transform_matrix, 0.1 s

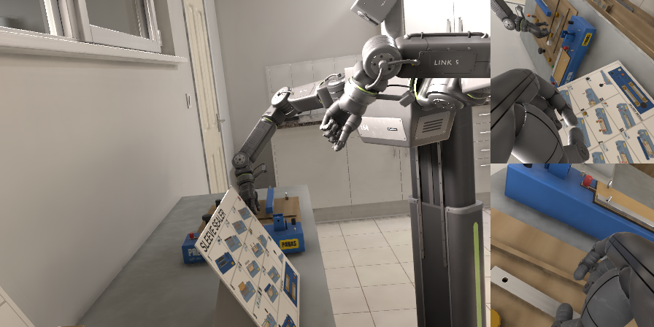R 344 -414 55, -22 14 -97, 61 79 -2, 17, tips 14 19 90, 14 60 91, 5 36 62, -8 34 55, -18 33 50. L 471 268 368, 57 -2 -82, 34 92 21, 0, tips 15 -31 91, 16 -48 92, 6 -37 62, -8 -34 56, -18 -33 50. Base. Camera 1009 1031 535, -40 -90 -18, -90 42 -13
right matrix: -0.763 0.608 -0.219 0.344 0.593 0.793 0.138 -0.414 0.258 -0.025 -0.966 0.055; gripper: 0.017; thumb: 0.014 0.019 0.090; index: 0.014 0.060 0.091; middle: 0.005 0.036 0.062; ring: -0.008 0.034 0.055; little: -0.018 0.033 0.050
left matrix: -0.748 0.338 0.571 0.471 0.397 0.918 -0.023 0.268 -0.532 0.209 -0.821 0.368; gripper: 0.000; thumb: 0.015 -0.031 0.091; index: 0.016 -0.048 0.092; middle: 0.006 -0.037 0.062; ring: -0.008 -0.034 0.056; little: -0.018 -0.033 0.050
base: 0.000 0.000 0.000

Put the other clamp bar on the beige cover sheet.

right matrix: -0.763 0.608 -0.219 0.344 0.593 0.793 0.138 -0.414 0.258 -0.025 -0.966 0.038; ring: -0.008 0.034 0.056
left matrix: -0.748 0.338 0.572 0.471 0.397 0.918 -0.023 0.268 -0.532 0.210 -0.820 0.368; middle: 0.006 -0.037 0.063; ring: -0.009 -0.034 0.056
